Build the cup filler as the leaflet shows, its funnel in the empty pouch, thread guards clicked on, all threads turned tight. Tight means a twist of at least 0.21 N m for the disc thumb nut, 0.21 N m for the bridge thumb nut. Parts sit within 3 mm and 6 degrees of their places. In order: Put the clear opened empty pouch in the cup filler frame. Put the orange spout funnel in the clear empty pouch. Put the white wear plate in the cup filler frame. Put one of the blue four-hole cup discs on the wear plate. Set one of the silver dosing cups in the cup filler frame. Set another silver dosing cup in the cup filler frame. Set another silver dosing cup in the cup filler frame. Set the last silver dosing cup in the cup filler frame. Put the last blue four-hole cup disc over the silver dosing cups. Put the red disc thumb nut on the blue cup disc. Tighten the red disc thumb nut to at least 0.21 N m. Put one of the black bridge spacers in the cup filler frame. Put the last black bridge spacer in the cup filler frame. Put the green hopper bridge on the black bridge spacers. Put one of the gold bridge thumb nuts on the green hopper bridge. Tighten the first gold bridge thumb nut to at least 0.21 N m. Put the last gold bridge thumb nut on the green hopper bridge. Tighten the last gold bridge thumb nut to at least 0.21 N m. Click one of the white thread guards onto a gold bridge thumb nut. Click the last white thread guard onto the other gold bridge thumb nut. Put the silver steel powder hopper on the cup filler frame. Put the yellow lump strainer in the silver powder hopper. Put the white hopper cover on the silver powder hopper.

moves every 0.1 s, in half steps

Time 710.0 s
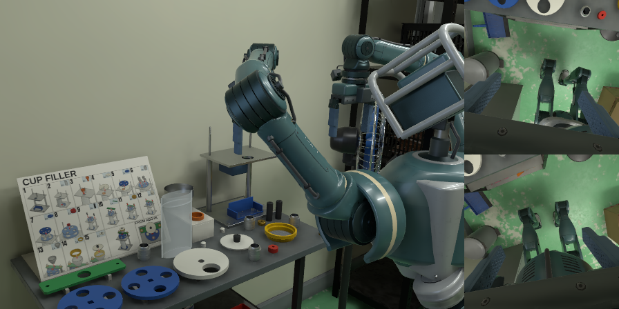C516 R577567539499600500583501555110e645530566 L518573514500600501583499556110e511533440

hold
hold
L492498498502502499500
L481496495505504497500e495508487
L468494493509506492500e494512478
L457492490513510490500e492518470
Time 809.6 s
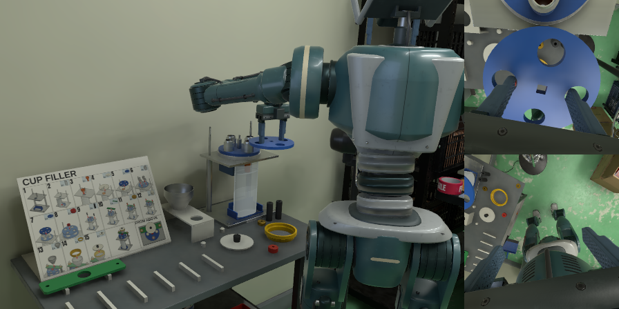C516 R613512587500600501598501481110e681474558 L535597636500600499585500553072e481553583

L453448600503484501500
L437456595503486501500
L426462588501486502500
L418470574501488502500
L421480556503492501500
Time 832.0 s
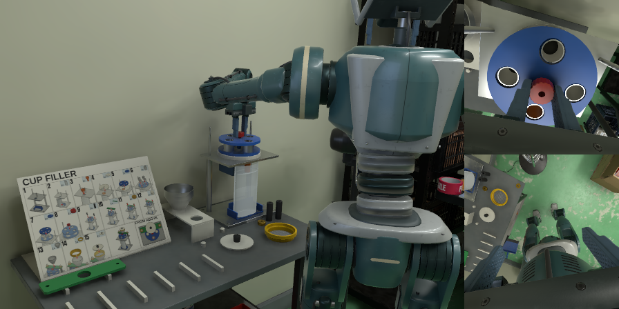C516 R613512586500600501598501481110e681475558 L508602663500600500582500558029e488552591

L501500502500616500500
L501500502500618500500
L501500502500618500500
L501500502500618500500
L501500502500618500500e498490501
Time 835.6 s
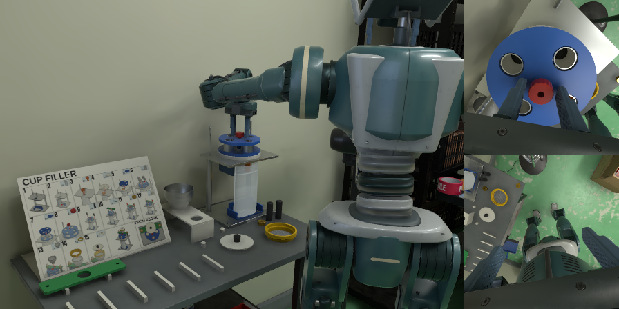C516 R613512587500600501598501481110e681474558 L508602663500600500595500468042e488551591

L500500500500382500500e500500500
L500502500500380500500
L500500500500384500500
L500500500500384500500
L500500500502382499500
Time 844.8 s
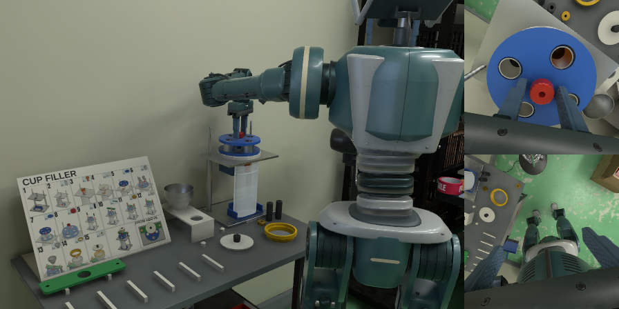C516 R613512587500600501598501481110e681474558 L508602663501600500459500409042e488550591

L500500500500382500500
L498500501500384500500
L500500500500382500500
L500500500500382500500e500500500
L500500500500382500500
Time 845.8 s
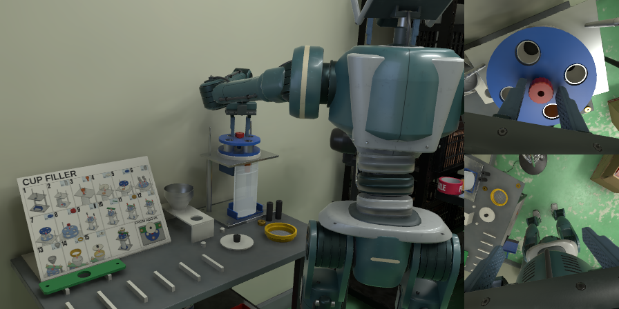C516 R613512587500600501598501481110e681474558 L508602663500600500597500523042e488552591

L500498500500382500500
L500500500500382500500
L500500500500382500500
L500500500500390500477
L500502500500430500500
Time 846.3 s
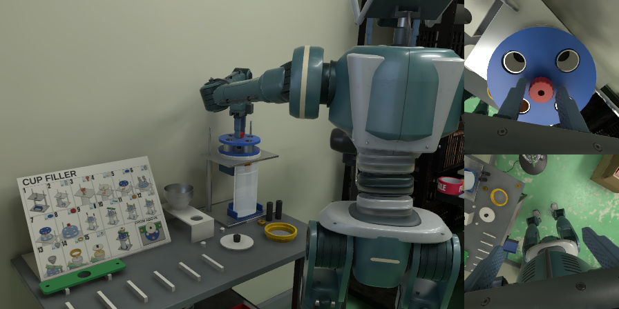C516 R613512587500600501598501481110e681474558 L508602663500600500525500597042e489554591

hold
L500500500
hold
hold
L500498500500508500500
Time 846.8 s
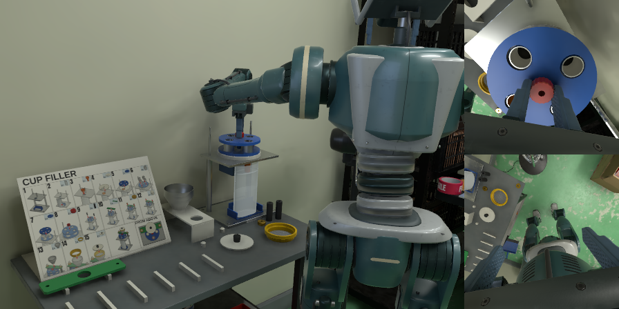C516 R613512587500600501598501481110e681474558 L508602663500600500515500599030e489554591

L500498500500548500500
L500500500500592500500e496486500
L500500500500612500500
L501500502500616500500
L501498502500614500500
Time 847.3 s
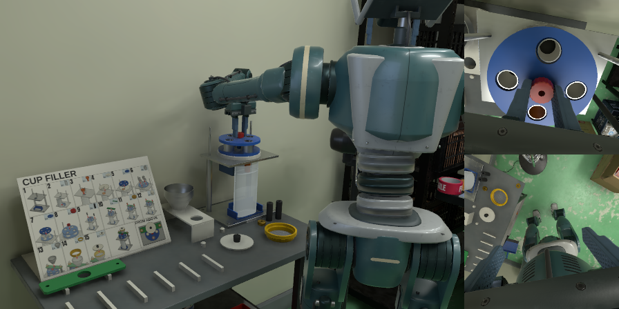C516 R613512586500600501598501481110e681474558 L508602663500600500586500550030e488552591

L501498502500616500500
L501498502500616500500
L501498502500616500500
L501498502500618500500
L501498502500618500500e497490499
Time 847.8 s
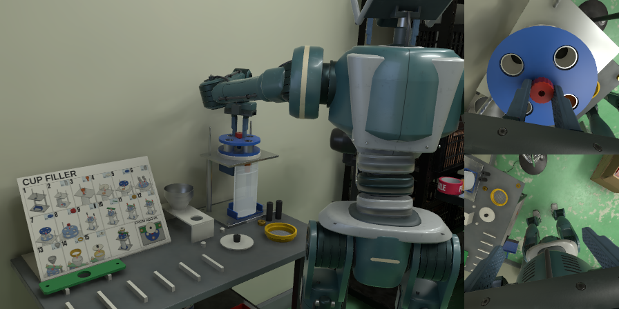C516 R613512587500600501598501481110e681474558 L508602663500600500584500446030e488552591

L503498501500618500500
L503498501500616500500
L503498501500616500500
L503498501500616500500
L503498501500616500500
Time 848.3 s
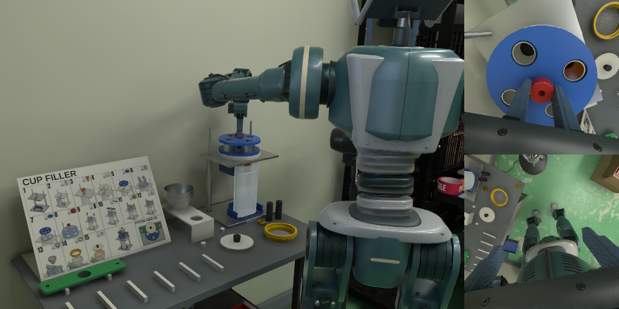C516 R613512587500600501598501481110e681474558 L508602663500600500491500400030e488550591

L503498501500614500500e498490501
L503498501500616500500
L500498500500610500500
L500498500500570500500
hold
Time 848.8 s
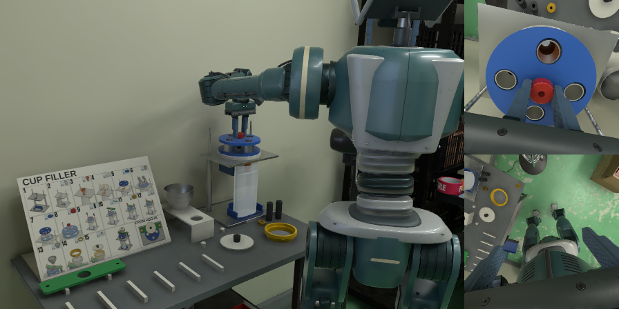C516 R613512587500600501598501481110e681475558 L508602663500600500422500438029e487549591

L503498501500508500500
hold
L502498499500506500514
hold
hold
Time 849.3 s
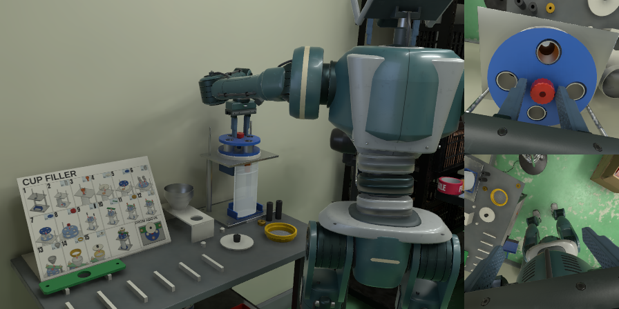C516 R613512587500600501598501481110e681474558 L508602663500600500420500441043e487549591

hold
L498502501500500500500
hold
hold
hold
L500480500500498500500
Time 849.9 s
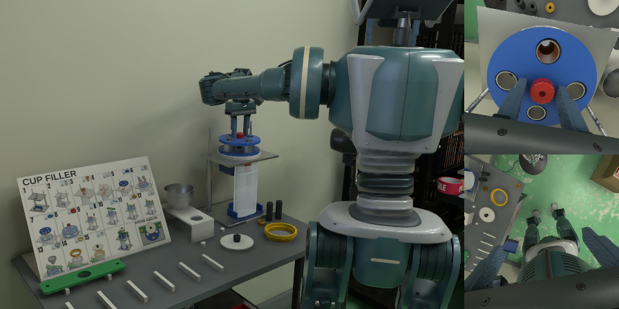C516 R613512587500600501598501481110e681475558 L508602664500600500419500441043e488549591

L505462497500496500500
L524460489500496500500
L547470481501494502500
L573486466504490503500
L591504449505484504500
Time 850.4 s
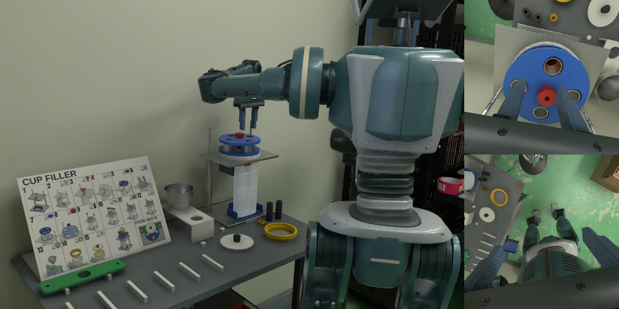C516 R613512587500600500598501481110e681475558 L515594661499600501422500437043e487547591

L587534435506476506500
L574560431509468508500e493516488
L551586437511458512500
L531602448511450515500
L517616461511444519500
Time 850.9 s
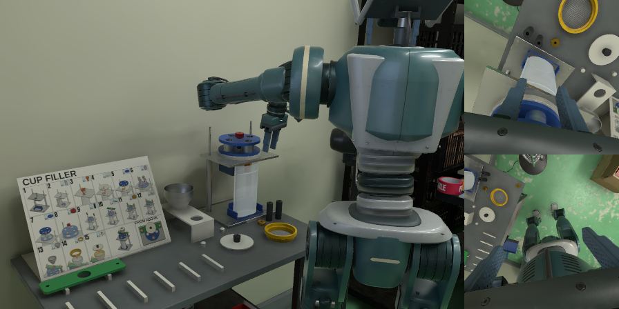C516 R613512586500600501598501481110e681474558 L535612643486599508448500414043e486554589

L507618475510442522500
L502620492508442523500
L501616506506444522500
L505602520502454520500
L507582528501466513500
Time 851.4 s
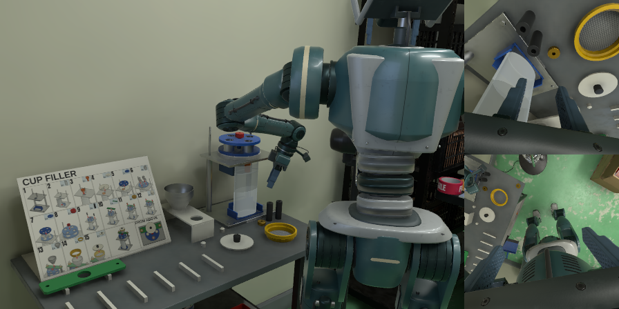C516 R613512587500600501598501481110e681474558 L536643642463593501497500400043e502570594

L509556527502480508500
L507536521500490504500
L503516514501496502500
L501504506
hold
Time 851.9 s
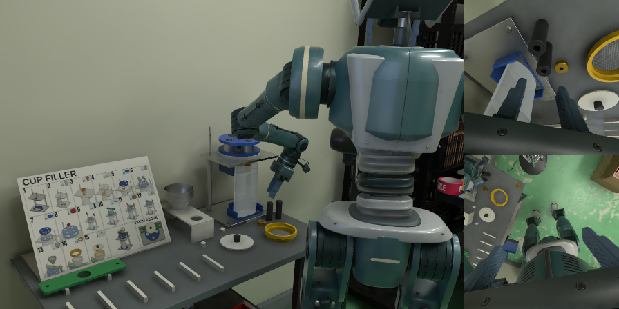C516 R613512587500600501598501481110e681474558 L538652646459591497508500400043e511575597

hold
L500518500
L500538500
L500546500
L500546500
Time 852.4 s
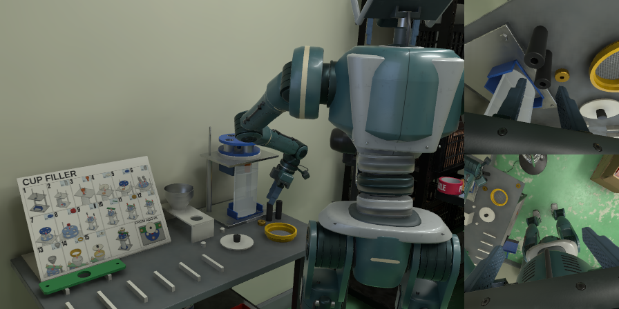C516 R613512587500600501598501481110e681474558 L538660646459591497507500400043e514578597

L500540500500500500500
L500528500
L500514500
hold
hold
L500500500500500500494
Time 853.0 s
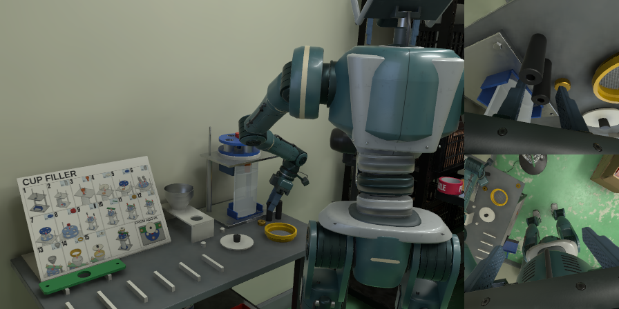C516 R613512587500600501598501481110e681474558 L537665646459591497507500400043e518580597

hold
L500500500500500500494
hold
L502500499500500500494
hold
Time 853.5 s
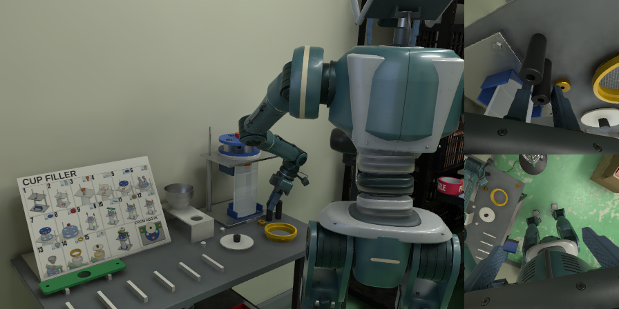C516 R613512587500600501598501481110e681474558 L537665646459591497507500400027e518580597

L500500500500500500494
hold
L500500500500500500494
hold
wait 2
L500482500
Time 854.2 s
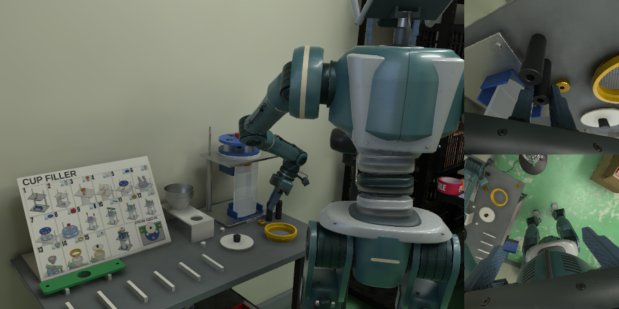C516 R613512587500600501598501481110e681474558 L538665646459591497507500400022e518580596

L500464500500504500500e478478506
L498450501500514500500
L501440502500526500500
L503422501500540500500
L507406501498548501500
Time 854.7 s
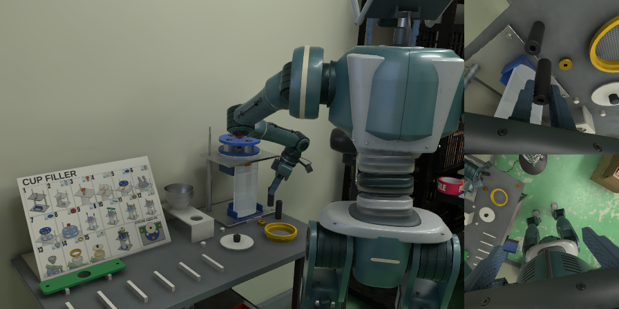C516 R613512587500600500598501481110e681474558 L538648646460591508483501401022e508573597

L512394500498554501500
L516386500500556500500
L518382504500556500500
L519382505498554501500
L519384510498550501500
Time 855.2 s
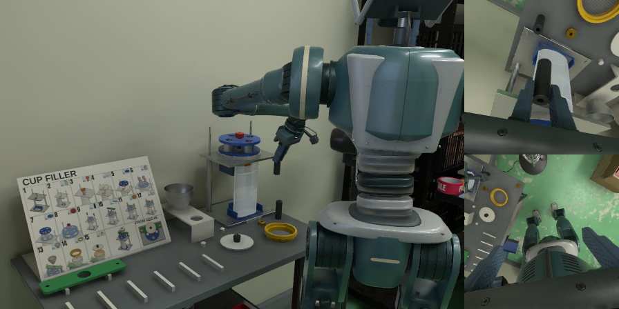C516 R613512587500600500598501481110e681474558 L543616647469591526436500423022e496559596

L518384515500548500500
L515384523500546500500e483444503
L510386534500542500500
L498394549500538500500
L486406565500536500500
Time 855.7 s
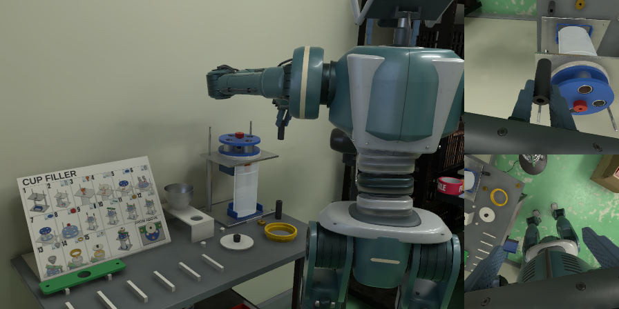C516 R613512586500600501598501481110e681474558 L545586657482591536411500454022e492545597

L469426579500532500500
L452448589500530500500
L435470589500526500500
L426486588503522501500
L426498581503516501500
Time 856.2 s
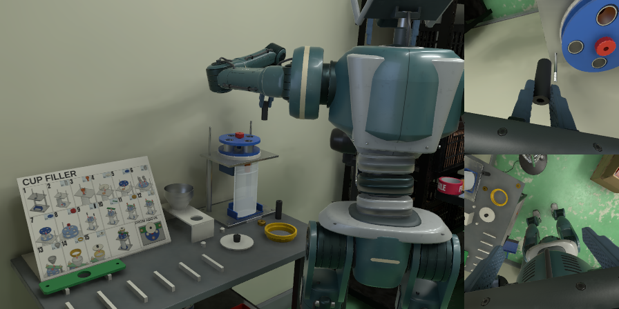C516 R613512587500600501598501481110e681474558 L529575680491592539403501477022e493540597

L434504567501512502500
L450504546501508502500
L467504528501504502500
L485504513
L494502506
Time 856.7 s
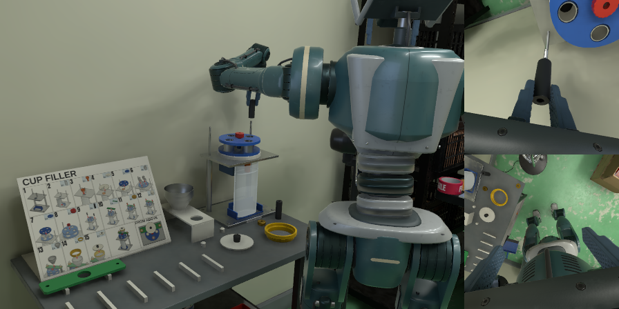C516 R613512587500600501598501481110e681474558 L519576690493591540402500482022e495540599

hold
hold
hold
L502508499
L502516499
L501520497
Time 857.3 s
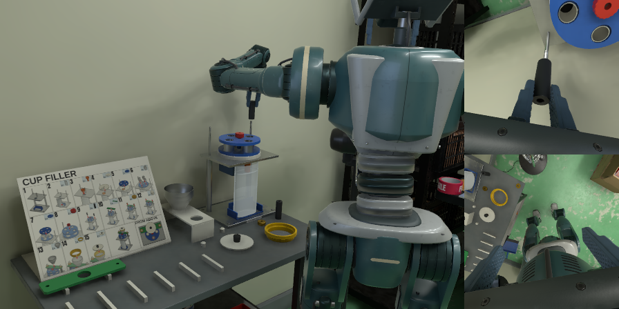C516 R613512587500600501598501481110e681474558 L519578689493591540402500482022e495541599

L499520498
L500512500502502499500
hold
hold
L500508500
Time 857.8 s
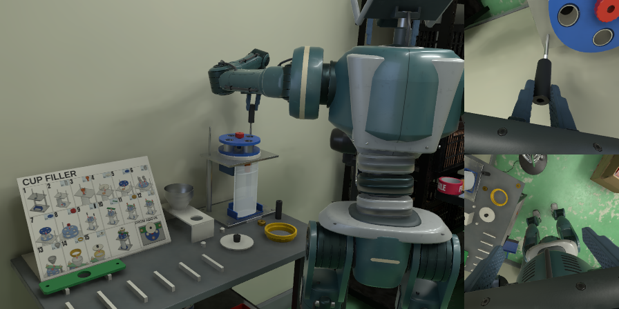C516 R613512587500600501598501481110e681474558 L519581689493591541401500483022e494542599

L500518500
L500522500
L500522500
L500522500
L500520500
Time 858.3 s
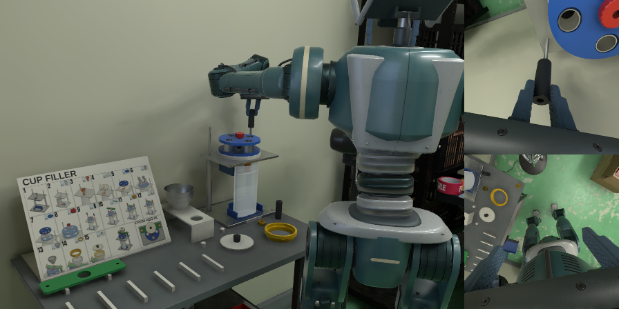C516 R613512587500600501598501481110e681474558 L519586689493591541401500483022e494544598

L502512499
hold
L500510500497500499500
hold
hold
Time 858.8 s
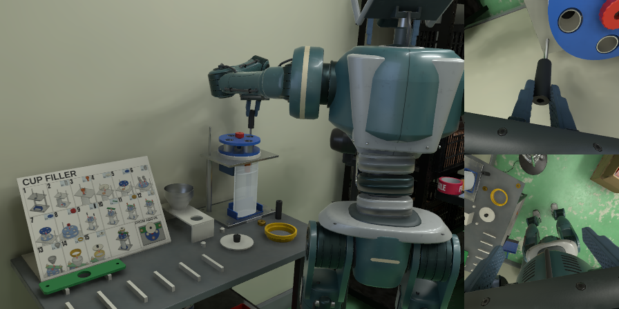C516 R613512586500600501598501481110e681474558 L519586689493591541402500483022e494544598

L502506499e500496500
L503502498e500494500
L504502495e499498498
Le499500498
L502502499
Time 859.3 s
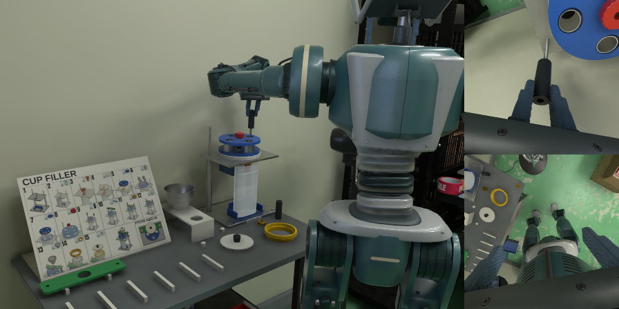C516 R613512587500600500598500481110e681474558 L519586689493591541402500482022e494543598

L499502503
L501502502
L502502499
L500502496
hold
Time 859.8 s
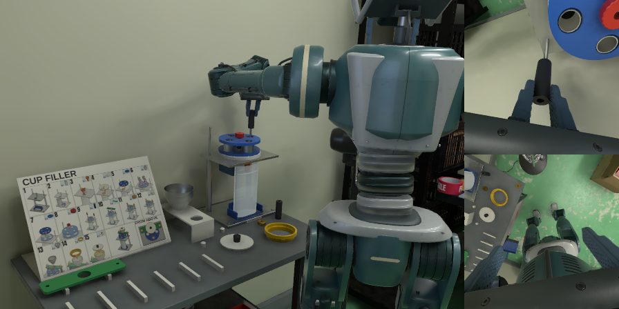C516 R613512587500600500598501481110e681474558 L519586689493591541402500483022e494543598

L502502499
L505502502
hold
L502502499
L502504499
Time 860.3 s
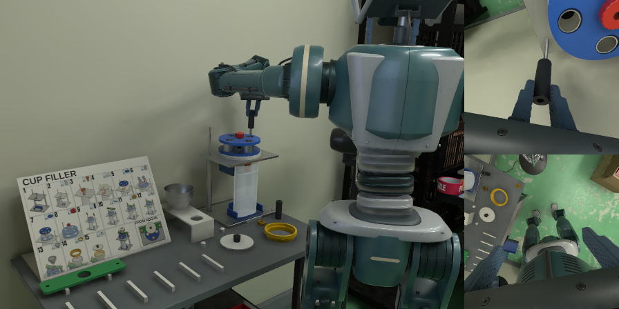C516 R613512587500600501598501481110e681474558 L519586689493591541402500482022e494543598

L502508499
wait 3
L502506499
L503502498
L506502499
L508502498
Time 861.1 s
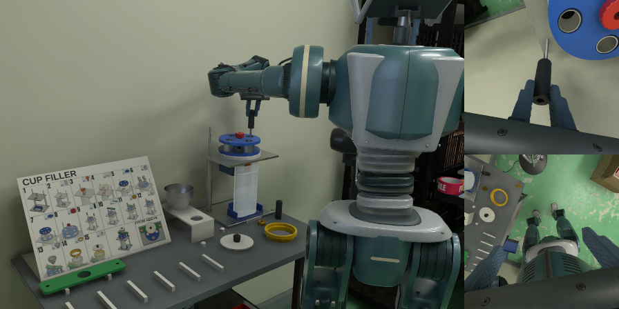C516 R613512587500600500598500481110e681474558 L519586689493591541402500482022e494543598

L502502499
L497502499
hold
L502498499
L504498495
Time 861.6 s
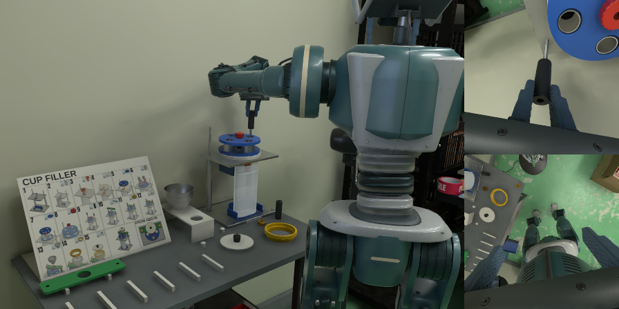C516 R613512587500600501598501481110e681474558 L519587689493591540402500483022e494544598

L503498494
L503498498
L505498504
L504498503
L503500498
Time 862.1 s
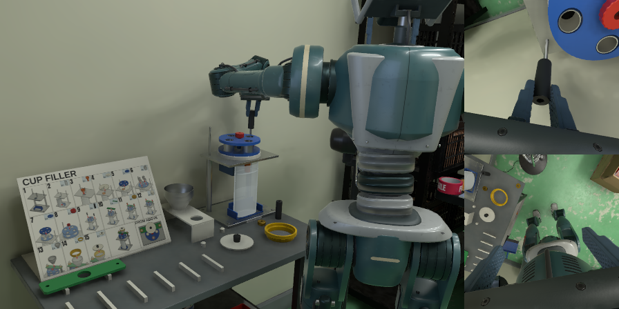C516 R613512586500600501598501481110e681474558 L519587690493591540402500482022e494543598

L503502496
L503506496
hold
hold
hold
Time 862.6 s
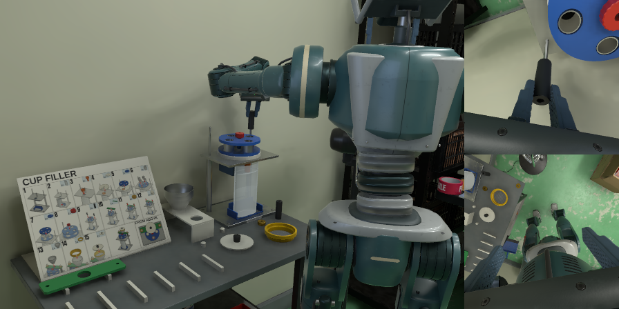C516 R613512587500600501598500481110e681474558 L519587689493591541402500482022e494544598

L503486498
L503470498
L503460498
L502460499
L502464499
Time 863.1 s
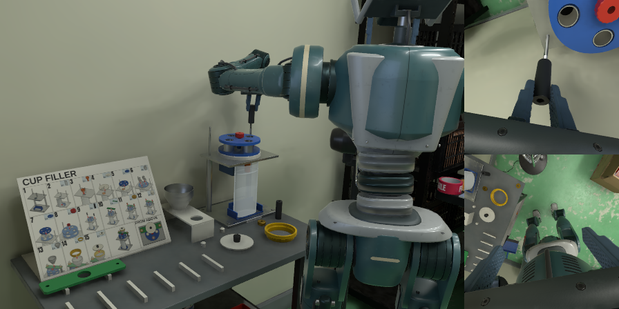C516 R613512587500600500598501481110e681474558 L519580689493591541402500483022e494541599

L502470499
L500482500
hold
hold
hold
hold
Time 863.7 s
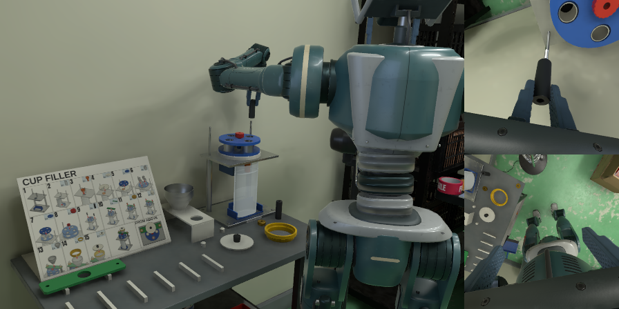C516 R613512587500600501598501481110e681474558 L519576689493591540402500483022e495540599

L500508500
L498516501
L498518501
L500518500
hold
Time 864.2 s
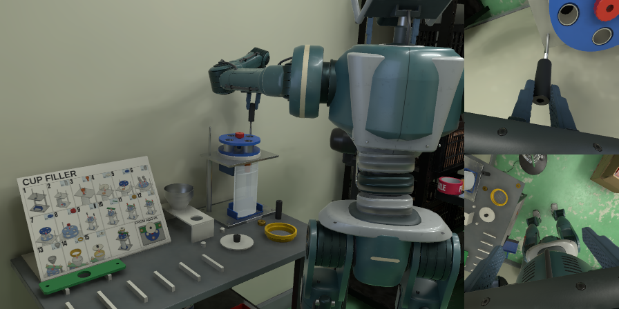C516 R613512587500600501598501481110e681474558 L519580689493591540402500483022e494541599

hold
L500500500
hold
L500502500
L500510500
L500518500
L502522499
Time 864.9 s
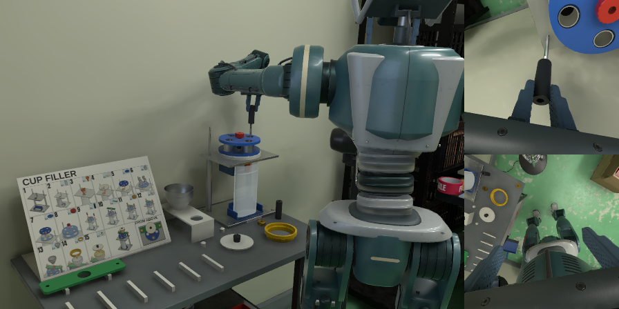C516 R613512587500600501598501481110e681474558 L519582689493591540402500483022e494542599

L502522499
L500522500
L500520500
hold
L502508499
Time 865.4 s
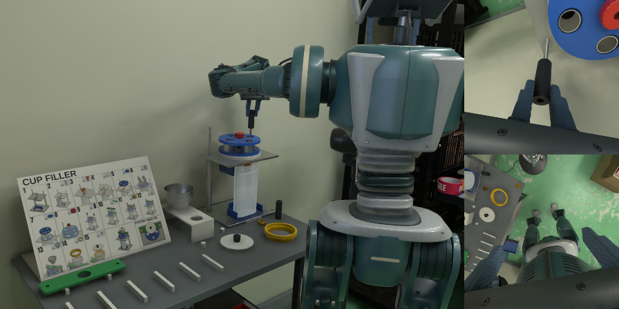C516 R613512586500600501598501481110e681474558 L519586689493591541402500483022e494544598

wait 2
L502504499
L502502499
L503502496499502498500
L504502495
L502502499
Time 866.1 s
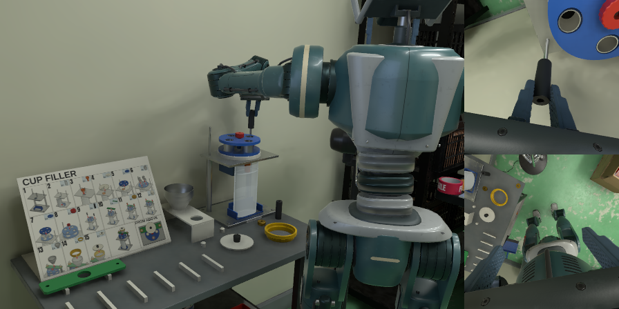C516 R613512587500600500598500481110e681474558 L519586689493591541401500483022e494544598

L499502503
L501500502
L502498499
L500498496500500500500
hold
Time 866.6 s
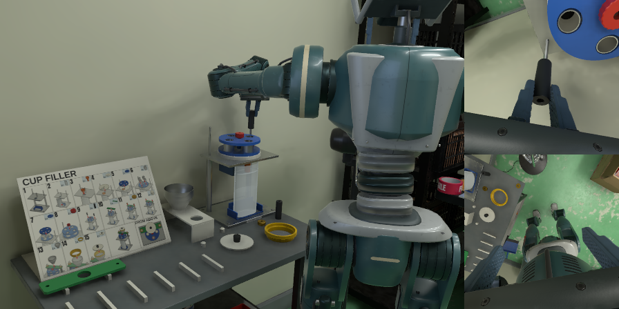C516 R613512587500600500598501481110e681474558 L519587689494591541401501483022e494544598

L503500498
L508500502e505494504
L505500502e502492503
L502500499
hold
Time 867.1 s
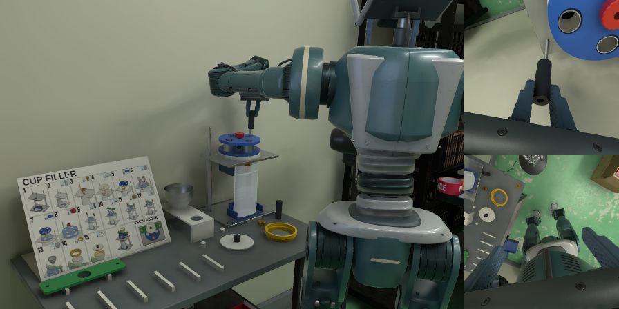C516 R613512587500600500598501481110e681475558 L519587689493591541401500483022e494543598

L502502499
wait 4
L506502499
L508502498
L502502499
L496502500
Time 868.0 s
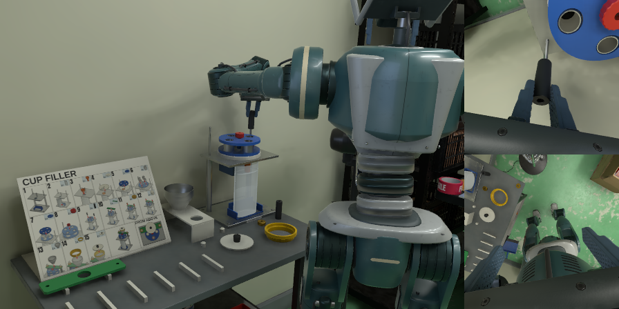C516 R613512587500600501598500481110e681474558 L519587689493591541401500483022e494543598

L497500499
L502498499
L503500496
L503500494
L504500500
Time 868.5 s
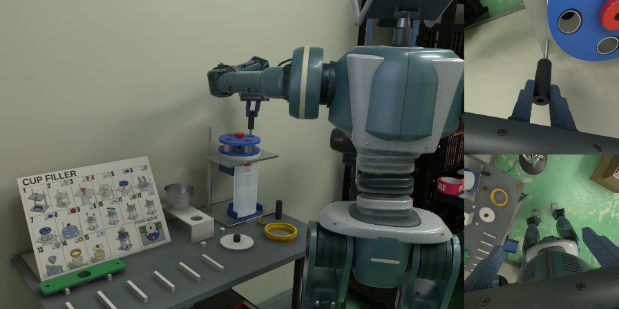C516 R613512587500600500598500481110e681474558 L519587689493591541401500483022e493543598

L505500504
hold
L502498499
hold
hold
